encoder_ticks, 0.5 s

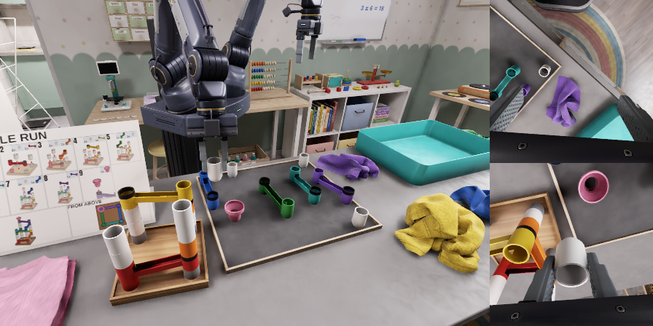R joints 0 31 -35 97 -10 34 28, 450 -455 993, 17 -20 -97, 76 65 0, 35. L joints -27 25 -4 85 -17 80 28, 431 99 1178, 0 0 -100, 0 100 0, 110. Torso joints 591. Base. Camera 794 -842 1298, -48 72 -50, 83 56 1
2044,2405,1647,3150,1935,2429,2366,35,1739,2332,2005,3018,1859,2953,2369,110,591,0,0,2048

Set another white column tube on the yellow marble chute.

2142,2332,1654,3168,1945,2434,2243,30,1739,2333,2005,3017,1859,2953,2369,110,591,0,0,2048
